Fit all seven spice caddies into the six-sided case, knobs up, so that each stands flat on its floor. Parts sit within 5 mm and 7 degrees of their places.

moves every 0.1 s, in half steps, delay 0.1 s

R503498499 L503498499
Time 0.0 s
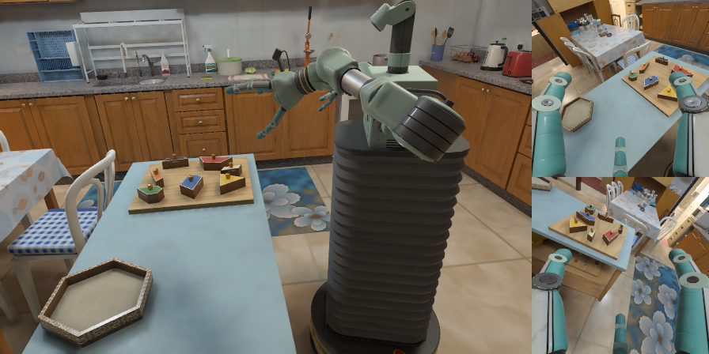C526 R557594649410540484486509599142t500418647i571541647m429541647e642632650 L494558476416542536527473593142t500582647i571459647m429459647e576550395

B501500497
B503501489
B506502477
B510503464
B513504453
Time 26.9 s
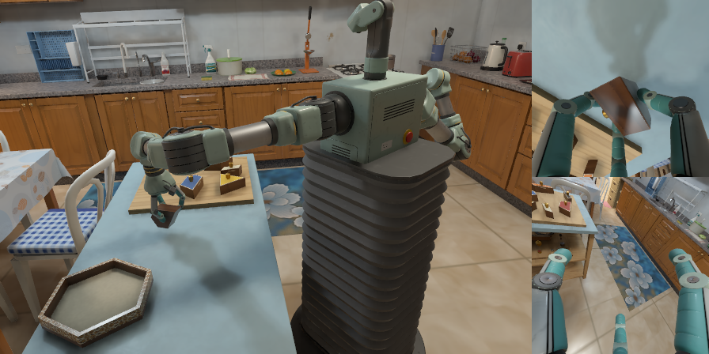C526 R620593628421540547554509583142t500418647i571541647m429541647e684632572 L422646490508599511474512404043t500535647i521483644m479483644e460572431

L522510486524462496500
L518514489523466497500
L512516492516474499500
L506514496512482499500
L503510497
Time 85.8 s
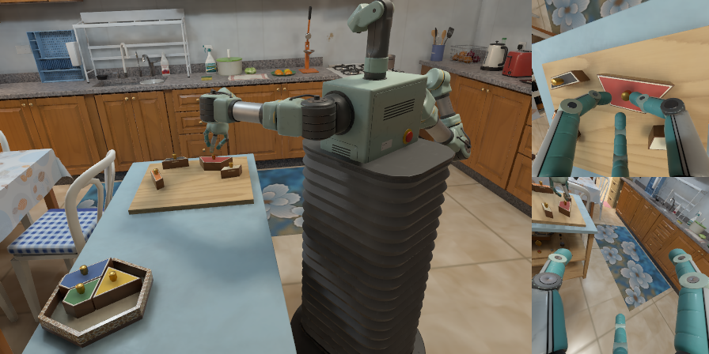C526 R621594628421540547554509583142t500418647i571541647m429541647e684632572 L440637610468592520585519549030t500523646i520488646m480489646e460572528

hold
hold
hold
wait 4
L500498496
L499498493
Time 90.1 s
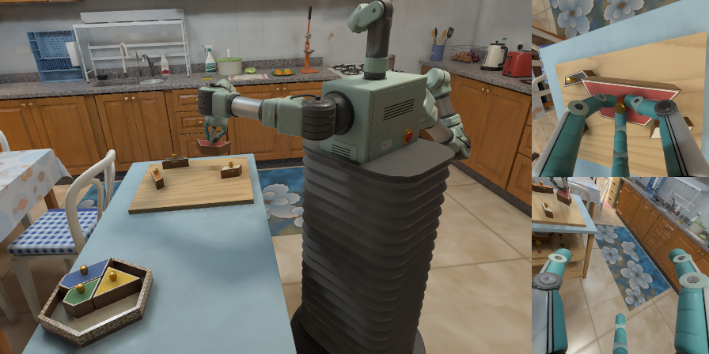C526 R621594628421540547554509583142t500418647i571541647m429541647e684632572 L439627609466592521585520550013t500515646i513493645m488493645e459566526

L484480381498490495500
L482484357498488495500
L478488345496486494500
L479492339497486492500e465498361
L479496339497486492500e474504360
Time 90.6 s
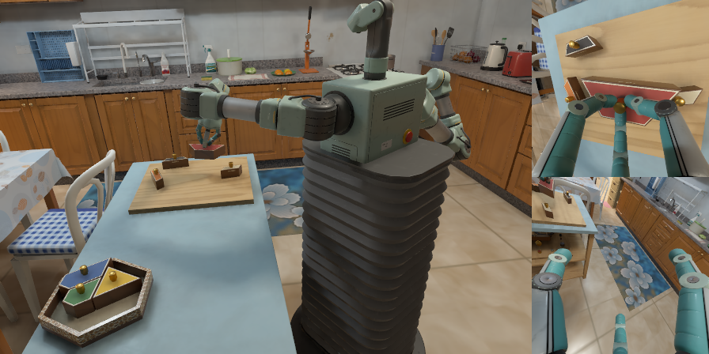C526 R621594628421540547554509584142t500418647i571541647m429541647e684632572 L436624585468593518582518555013t500515646i512493645m488493645e450562505

L479496339497486492500
L481496340497484492500t500486493i486511491m514509492
L481496340498484495500
L482498338497484497500
L481496340499484497500
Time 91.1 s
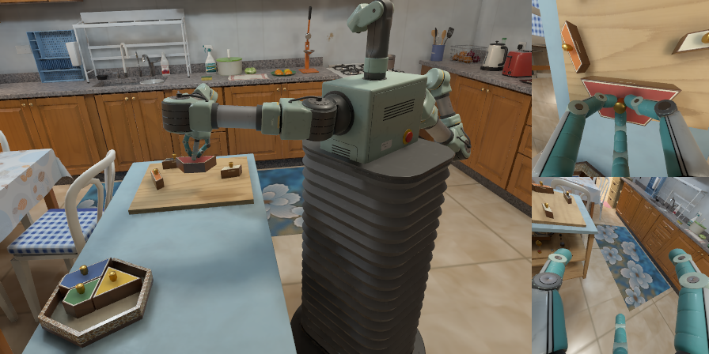C526 R621593628421540547554509584142t500418647i571541647m429541647e684632572 L431624552471595513576515563013t500515646i513493645m488493645e447563474

L481496340498484499500
L481498340498484499500
L481498340498482499500
L481496340500482500500
L483496340500482500500
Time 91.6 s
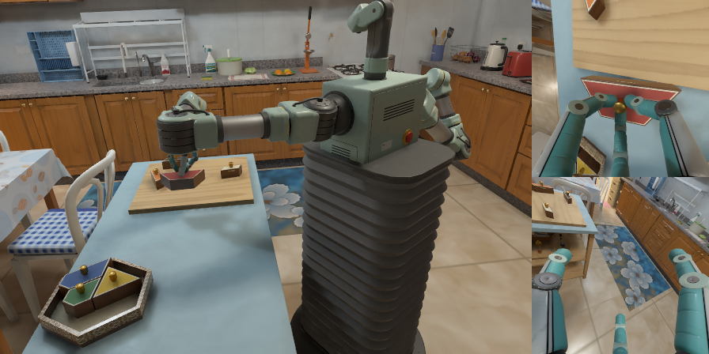C526 R620593628421540547554509583142t500418647i571541647m429541647e684632572 L427624518471595509568514572013t500515646i513493645m488493645e454566443

L483496340500484500500t500486492m513510491
L483496340500484500500
L481496340500484500500
L481496340497482501500e584526413
L483496340497482501500e584526422
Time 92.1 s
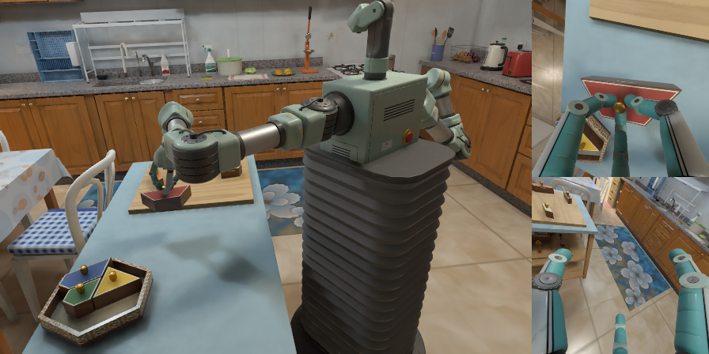C526 R620593628421540547554509583142t500418647i571541647m429541647e684632572 L422624485470595506559514579013t500515646i513494645m488494645e470571418

L482496342497484501500e582524432
L482496342500484500500e581518438
L481496340500484500500e574512448
L483496340500484500500e568510456
L483496340500484500500e557508467
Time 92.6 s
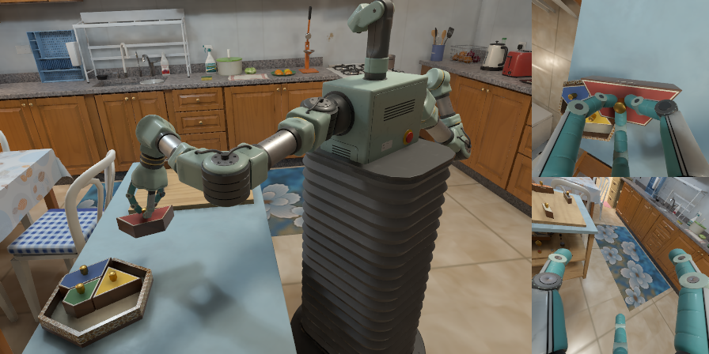C526 R620593628421540547554509583142t500418647i571541647m429541647e684632572 L418624452470595502549514586013t500516646i513494645m488494645e487576403

L482498342499486502500e550504472
L482502342497486501500e540504479
L484508348497488501500
L486514362499488502500
L488522382499490502500
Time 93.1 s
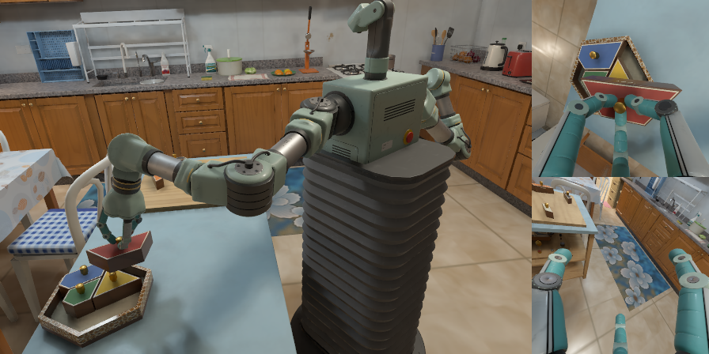C526 R620593628421540547554509583142t500418647i571541647m429541647e684632572 L413625418470595499540514590013t500516646i513494645m488494645e497577397

L492536417500492500500i487510492m512510492
L495548447e501524503
L500548476
L502538492499498502500
L503524499
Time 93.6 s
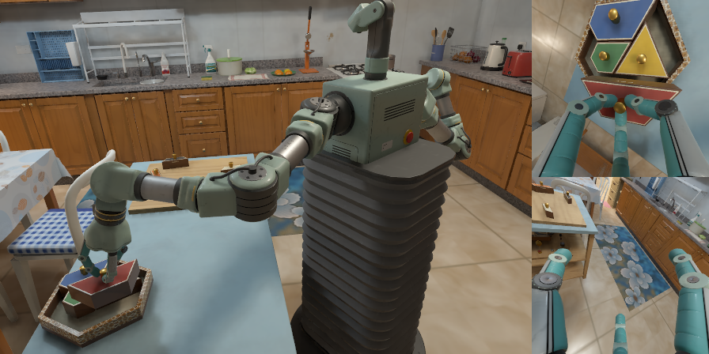C526 R620593628421540547554509584142t500418647i571541647m429541647e684631572 L411633401470595498536513592013t500516646i513494645m488494645e499580397

L502510501
L502502501
hold
hold
hold
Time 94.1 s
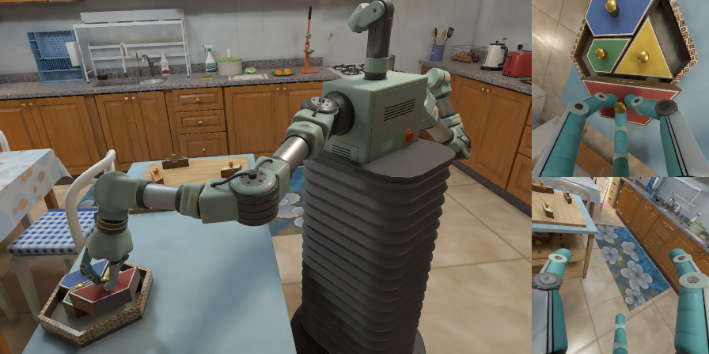C526 R620593628421540547554509583142t500418647i571541647m429541647e684631572 L411637401469595497535514593013t500516646i513494645m488494645e499582397

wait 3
L505494504
hold
L505494504
hold
L504496502t500485492i488511492
hold
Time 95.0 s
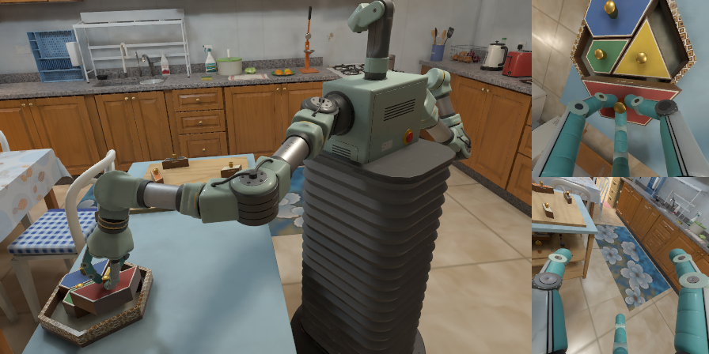C526 R620593628421540547554509583142t500418647i571541647m429541647e684631572 L411637401469595497535514592013t500516646i513494645m488494645e499582397

hold
hold
L502500501498498499500
L502506501499498497500
L502508501
L502510501
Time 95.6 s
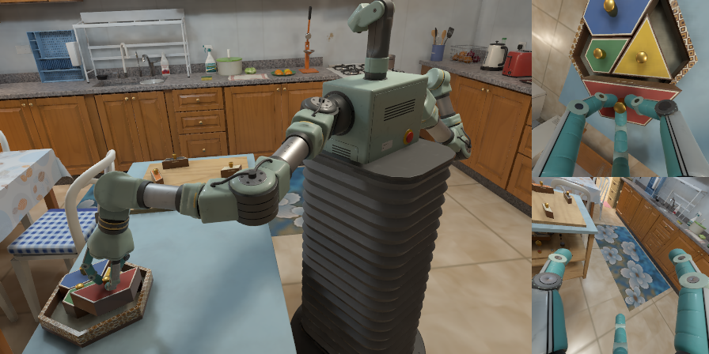C526 R620593628421540547554509583142t500418647i571541647m429541647e684631572 L412638401470595496535514593013t500516646i513494645m488494645e499582397

L499508502
L499508502
L500508504
L500510504
L500510504
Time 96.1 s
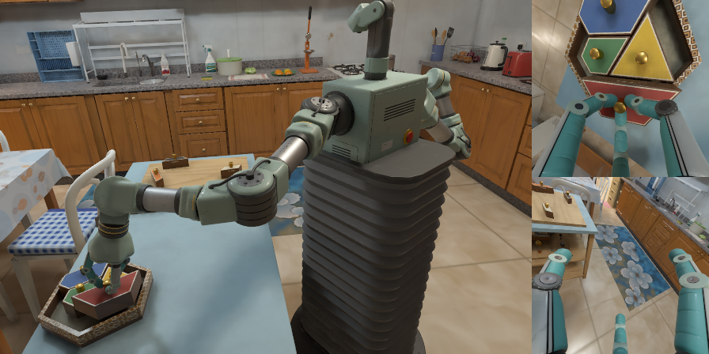C526 R620593628421540547554509583142t500418647i571541647m429541647e684631572 L411641402471596496535514593013t500516646i513494645m488494645e498583398

L501510503
L502510501e501516503
L504510502e499512502
L502510501e504512502
L502510501
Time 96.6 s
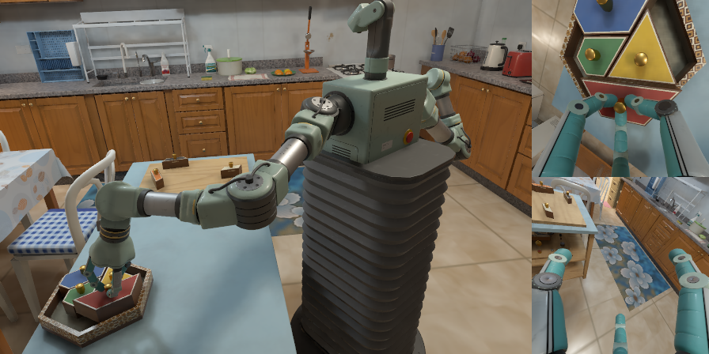C526 R620593628421540547554509583142t500418647i571541647m429541647e684632572 L411644402471596497535514593013t500516646i513494645m488494645e498585398

L502510501t500484491m511510492
L503510499
L502510501
L504510500
L504508502
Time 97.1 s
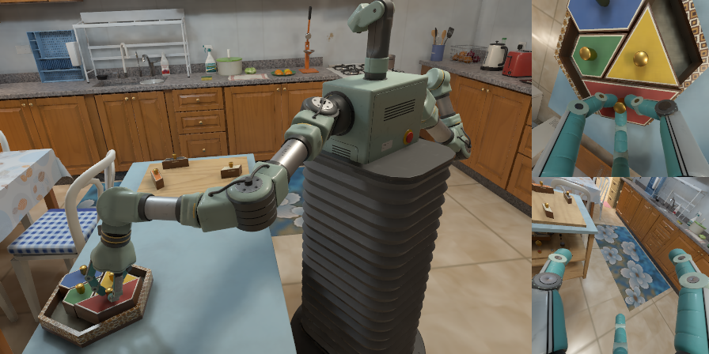C526 R620593628421540547554509583142t500418647i571541647m429541647e684631572 L411647402471596497535514593013t500515645i513494645m488494645e498586398

L502508501
L502504501
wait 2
Lt500485492i488510493m511509493
L503500499t500493497i494505497m505505497
Lt500501500i500500501m499500500
Lt500502500i501499500m499499500
Lt500503500i502499500m498499500
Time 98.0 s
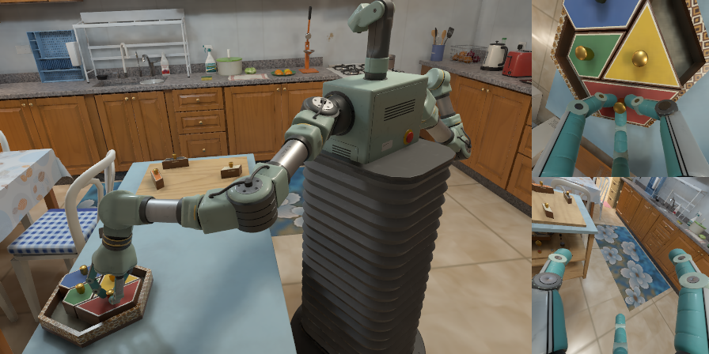C526 R621593628421540547554509583142t500418647i571541647m429541647e684631572 L411649402470595497535514593015t500517646i514493646m487493646e498587399

Lm498499500
Li501500499
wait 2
L502488501t500502500
L502474501
L499448506t500503500i502499500m498499500
L499424517500502500500t500501500e497472497
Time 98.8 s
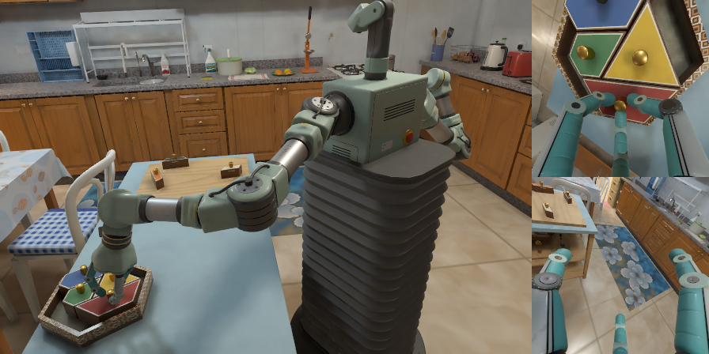C526 R620593628421540547554509583142t500418647i571541647m429541647e684632572 L411646402471596497535514593021t500520645i516492645m485492645e498585398

L494414548500506500500t500502501i503498501m496498501
L489418587500510500500i503497501m496498501
L482436626501512503500t500502501m497498501e459472517
L478458648501512503500e448486527
L479476657501514503500m499499500e440490534
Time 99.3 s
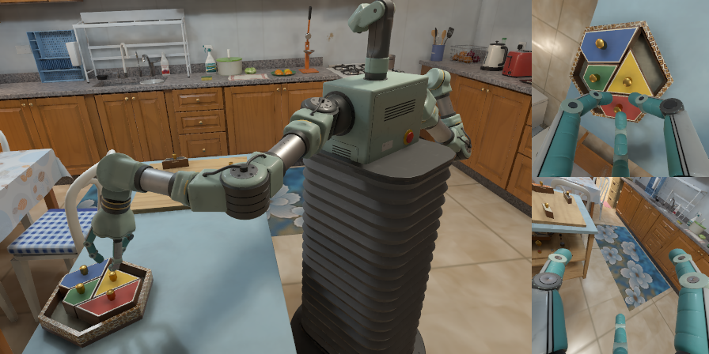C526 R621593628421540547554509583142t500418647i571541647m429541647e684632572 L409632417470595498539514591028t500522646i519489646m481490646e495580399

L478486659502514501500m499499500e433488542
L478492659502516501500e430484547
L479496657502516501500e424480556
L478496659501516503500e423480564
L480498660501516503500
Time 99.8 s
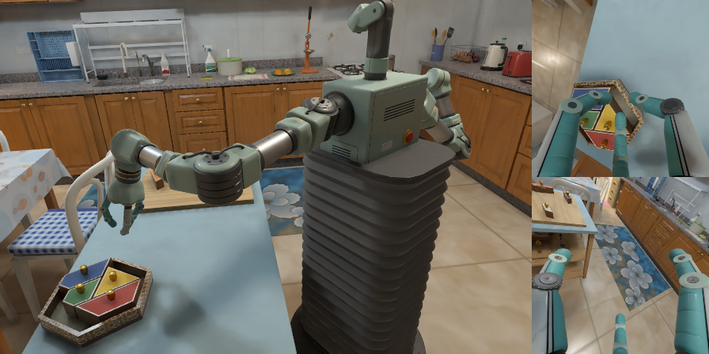C526 R620593628421540547554509583142t500418647i571541647m429541647e684632572 L403630450469595502549514586030t500523646i520489646m480489646e481577408

L480496660501516503500
L479496657501518503500
L479496657501518503500
L479496657501518503500
L481498658501516503500
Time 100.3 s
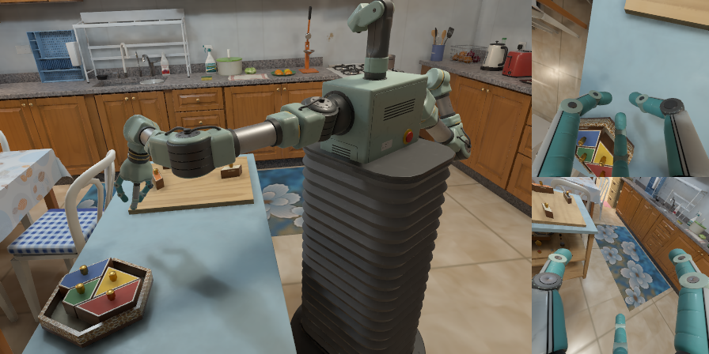C526 R620593628421540547554509583142t500418647i571541647m429541647e684631572 L398630484468594506558515580030t500523646i520489646m480489646e464570425

L481498658503516503500
L481498658502516505500
L480496660502518505500e450480633
L478496659500518504500e458482641
L478496659500516504500e467488645
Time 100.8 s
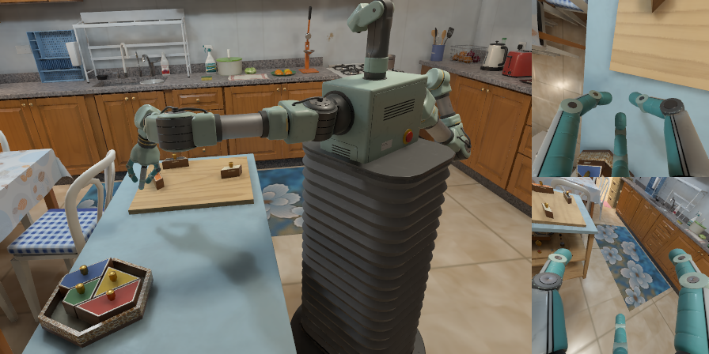C526 R620593628421540547554509583142t500418647i571541647m429541647e684631572 L393630517467594510567516572030t500523646i520489646m480489646e451565449

L479498657500516504500e476496649
L479498657502516505500e485504654
L479502657502514505500e497508661
L480508656502514505500e508520666
L483518644500512504500
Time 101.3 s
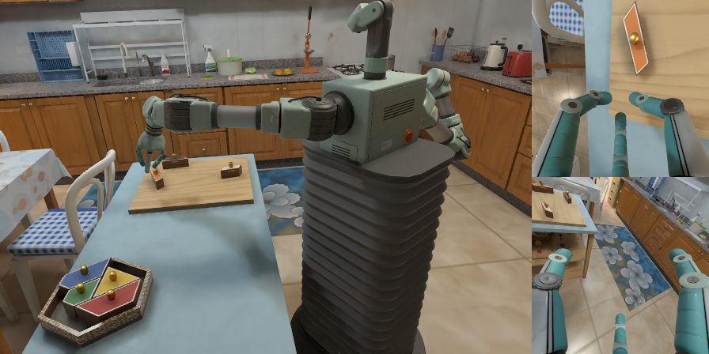C526 R620594628421540547554509583142t500418647i571541647m429541647e684632572 L388631551466593514574518564030t500523646i520489646m480489646e447564481

L484526627501512503500
L489534592501508503500
L494534557501506503500
L497528525
L500516509
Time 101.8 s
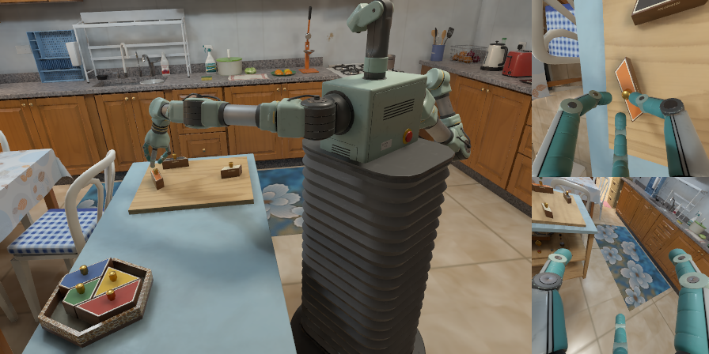C526 R621594628421540547554509583142t500418647i571541647m429541647e684632572 L385637573465592516578519559030t500523646i520489646m480489646e452571510

hold
L501500498
hold
hold
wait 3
L502498496
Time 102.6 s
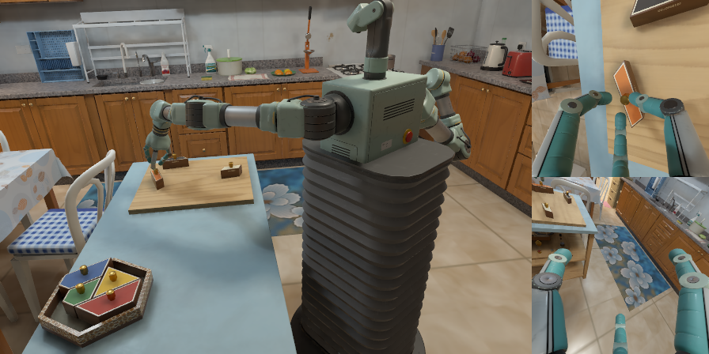C526 R621594628421540547554509583142t500418647i571541647m429541647e684632572 L385639574465592517578519559030t500523646i520489646m480489646e453573512

L501498494
hold
hold
L502498495
hold
hold
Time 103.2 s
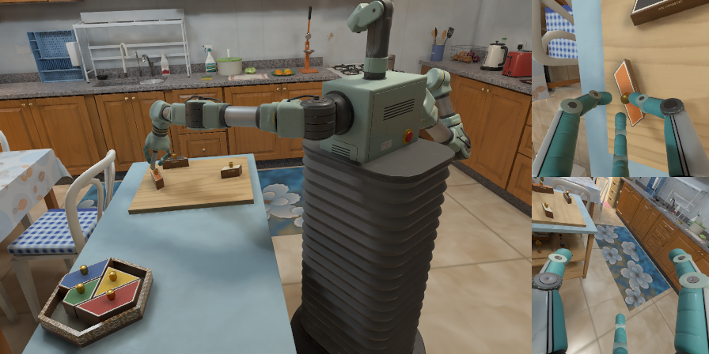C526 R621594628421540547554509583142t500418647i571541647m429541647e684632572 L385639573465592517578519559030t500523646i520489646m480489646e452573512

hold
L503504499
L503516499
L504530500
L505538498t500496500i497501500m504502500
L503536497t500488500i490505500m510506500
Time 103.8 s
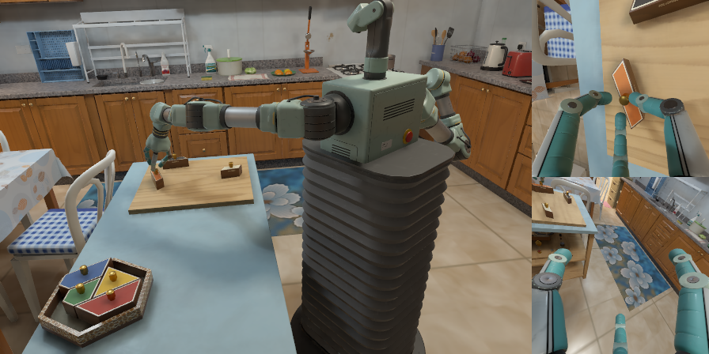C526 R621594628421540547554509583142t500418647i571541647m429541647e684632572 L385641573465592516578519559030t500523646i520489646m480489646e453575512

L502530496m510506500
L502518496502502501500t500498499i497502499m504502499
Lt500495496i491506494m508504495
Lt500489493i484510489m514508490
L503502497500500500500t500486493i481511488m516509489
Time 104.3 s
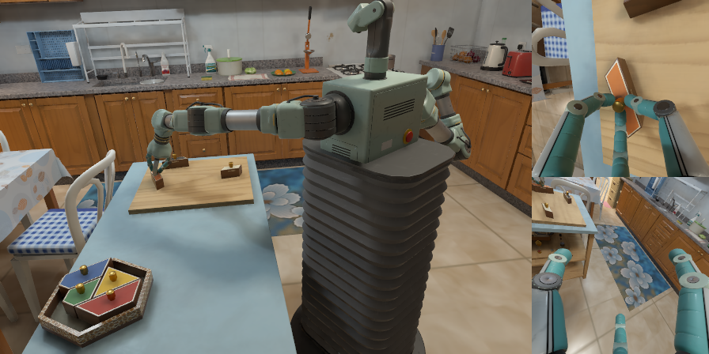C526 R621594628421540547554509583142t500418647i571541647m429541647e684632572 L385647573464592517579519558014t500515645i515492646m488493646e453578513

Lm515509491
Lt500488494
L502494496
L502484496
L502462496
